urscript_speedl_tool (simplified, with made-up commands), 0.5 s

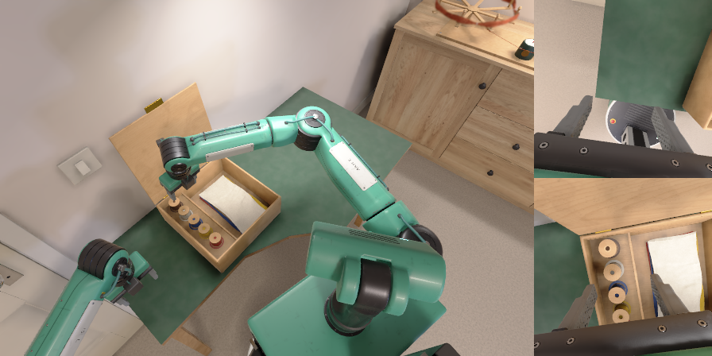R -281 803 529, -17 97 14, 66 0 75, 72. L -351 815 226, -1 100 0, 66 0 75, 80. Base. Camera 1019, -2 82 58, 100 2 0

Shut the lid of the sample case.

right: speedl(in_tool([-0.062, 0.046, -0.093, 0.00, 0.02, 0.00]), a=5)
right: rq_move(69)
left: speedl(in_tool([0.000, 0.000, 0.000, 0.00, 0.00, 0.00]), a=5)
left: rq_move(70)
set_base([0.000, 0.000, 0.000])
